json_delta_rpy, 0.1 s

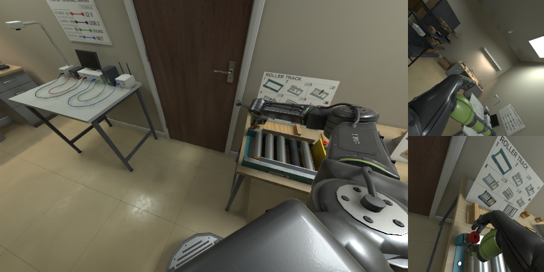R 497 -554 76, 0 0 -100, 41 -91 0, 34, tips 14 22 124, 25 71 125, 6 71 125, -10 42 57, -22 41 52. L 383 341 622, 99 -15 3, -14 -99 -2, 96, tips 15 12 123, 21 -106 124, 4 -106 125, -13 -107 122, -28 -104 102. Base. Head -26 47. Camera 93 -35 625, 61 -30 -73, -43 -90 0

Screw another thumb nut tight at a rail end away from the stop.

{"right": {"position": {"x": 3.6, "y": -6.5, "z": 1.3}, "ring": {"ring_x": 0.1, "ring_y": -0.1, "ring_z": 1.6}}}
